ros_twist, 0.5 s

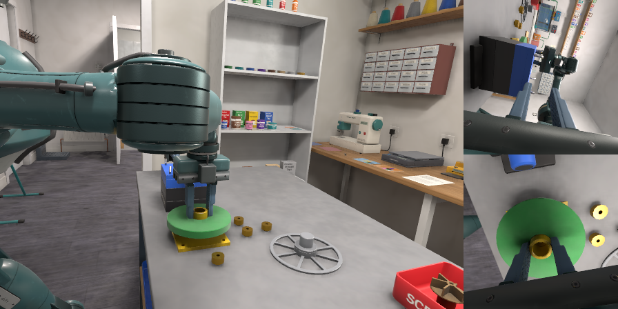R 432 -181 60, -1 -1 -100, 100 -7 -1, 33. L 479 127 125, -15 -99 1, 1 1 100, 30. Base. Camera 203 -714 323, 48 85 -22, 88 -48 6

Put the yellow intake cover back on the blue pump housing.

right_twist: {linear: {x: 0.002, y: 0.004, z: 0.077}, angular: {x: 0.00, y: 0.00, z: 0.00}}
right_gripper: {position: 0.000}
left_twist: {linear: {x: 0.000, y: 0.000, z: 0.000}, angular: {x: 0.00, y: 0.00, z: 0.00}}
left_gripper: {position: 0.030}
cmd_vel: {linear: {x: 0.000, y: 0.000}, angular: {z: 0.000}}
